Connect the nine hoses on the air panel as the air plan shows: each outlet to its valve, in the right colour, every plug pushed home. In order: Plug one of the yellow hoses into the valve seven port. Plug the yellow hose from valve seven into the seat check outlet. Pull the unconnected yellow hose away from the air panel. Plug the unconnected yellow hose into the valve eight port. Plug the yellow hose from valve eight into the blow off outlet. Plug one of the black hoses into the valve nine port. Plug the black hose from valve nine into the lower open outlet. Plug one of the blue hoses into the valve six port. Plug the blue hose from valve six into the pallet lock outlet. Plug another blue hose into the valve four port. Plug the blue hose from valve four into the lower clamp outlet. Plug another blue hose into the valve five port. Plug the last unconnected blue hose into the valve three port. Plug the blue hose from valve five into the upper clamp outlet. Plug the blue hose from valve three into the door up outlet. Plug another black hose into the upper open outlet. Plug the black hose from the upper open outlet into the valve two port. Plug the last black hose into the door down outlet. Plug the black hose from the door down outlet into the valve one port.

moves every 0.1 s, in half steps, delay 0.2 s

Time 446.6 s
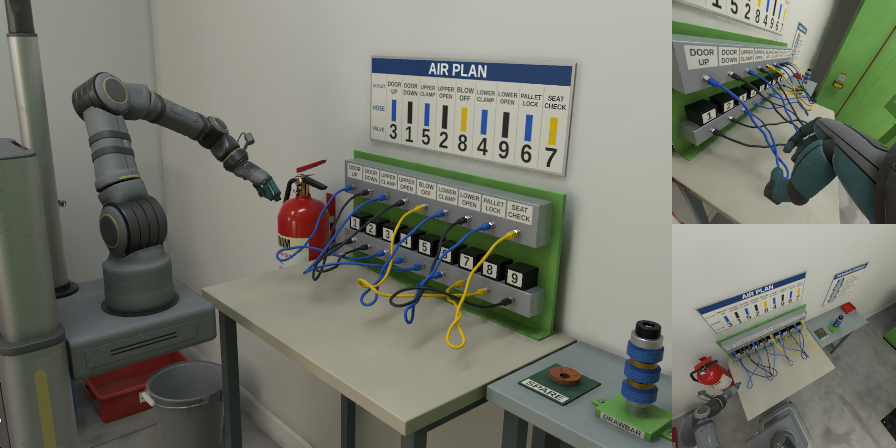C517 R459599632537588529562500421014t514521591i514558592m505537562e381534576

done
